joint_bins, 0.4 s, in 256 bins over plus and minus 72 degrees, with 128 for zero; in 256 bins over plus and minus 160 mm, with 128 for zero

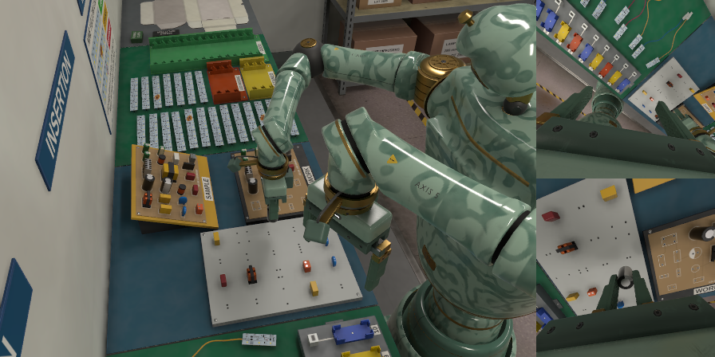R joints 95 46 -95 111 114 -99 100, 463 -198 94, 0 1 -100, -6 -100 -1, 25. L joints 148 36 -113 104 162 -108 125, 437 165 359, 0 0 -100, 50 -87 0, 110. Torso joints 277. Base. Camera 627 589 931, -14 -72 -68, -98 20 -1

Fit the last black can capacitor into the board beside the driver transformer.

120 141 138 131 129 122 51 0 128 128 128 128 128 128 128 255 128 128 128 128
